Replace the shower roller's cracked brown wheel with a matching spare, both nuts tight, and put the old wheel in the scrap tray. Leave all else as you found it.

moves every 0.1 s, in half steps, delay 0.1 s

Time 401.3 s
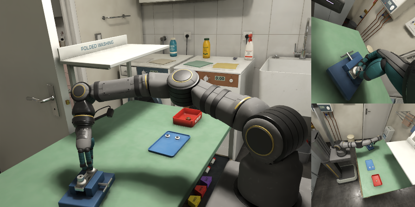C522 R446611406500600500493500400012t513526604i520551605m506551605e521557419

R502500501500622500500
R502500501499634502500t500510497i499496499m499495498
R502500501499640502500t500511497e590392493
R502500501499642502500m500494498
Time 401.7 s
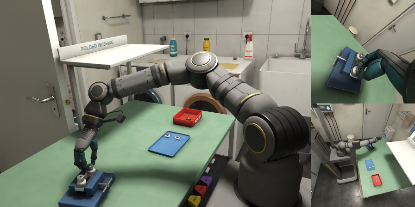C522 R446611406501600501440501420012t513526604i520551605m505551605e533548423

R503502499499644502500
R503504499499642502500
R502502501499630502500t502511497
R501498503499614502500e453412327
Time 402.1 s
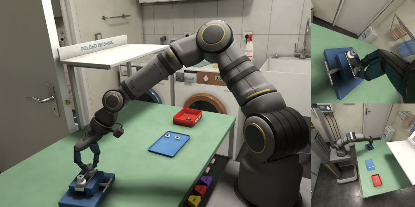C522 R446612406502600501401502484012t511527604i520550605m506552606e539527412

R500494504500602504500
R500494504501598503500e456470354
R500492504501600503500
R499492504501604503500
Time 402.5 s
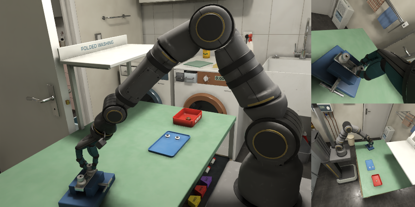C522 R446612406501600499408502539012t512528604i520552605m506552606e531516386

R499492504504616501500i499494498m499491497
R499492504506628500500e448530428
R499494504506638500500
R499494502504642500500t500508497i499495498m499494497
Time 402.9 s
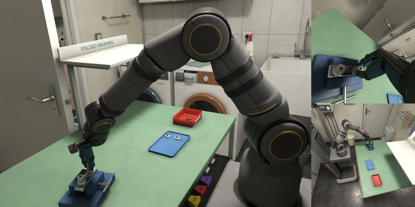C522 R446611406500600498456502590012t513526605i520551605m505550606e523519369

R499494502504644500500t501511497
R500496500503642499500t501513496m500496498
R501496498501634498500m500497499
R501498498501620498500t501510497i500499499m500498499
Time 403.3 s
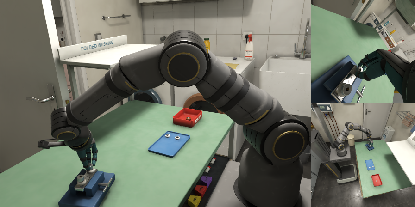C522 R446611406500600500530500595012t512525605i520550604m505550605e511530366

R501498498500590500500t501503499i500499500m500499499
R501498498500560500500t501499500i500501500m500499499
R500498500498526499500t501498500m500500499
R502500501498496499500t501497500i500502500m500501499
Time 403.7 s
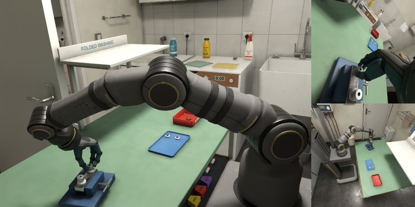C522 R446611406500600500564500576014t512524605i520551605m505551605e505539368

R501500503498458499500t501497500i500502500m500502500
R500500500500424500500t500495500i500506500m500507500
R500498500500394500500m500507500
R500498500500374500500t500498500i500504501m500505500
